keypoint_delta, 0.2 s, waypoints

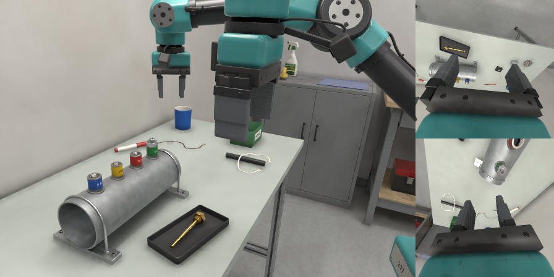R -89 182 818, 1 100 0, -99 1 -15, 43. L 55 117 389, 0 100 0, -44 0 -90, 94. Camera 1305, 1 35 94, 100 -4 0

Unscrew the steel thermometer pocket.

R467541483493500486502500520
